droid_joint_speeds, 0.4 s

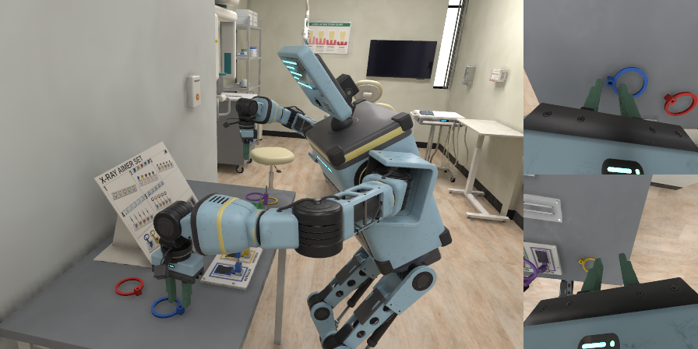R joints 137 80 -90 121 103 -104 42, 388 -393 173, 0 1 -100, 1 -100 -1, 30. L joints 123 45 -102 75 -85 82 -91, 606 350 41, 1 0 -100, 87 -49 1, 30. Torso joints 389. Base. Camera 512 1057 605, -13 -93 -33, -99 12 3

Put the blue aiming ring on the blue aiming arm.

[0.00, 0.00, 0.00, 0.00, 0.00, 0.00, 0.00, 0.73, -0.06, 0.00, -0.01, -0.01, -0.02, -0.05, -0.03, 0.73, 0.000, 0.000, 0.000, 0.000]
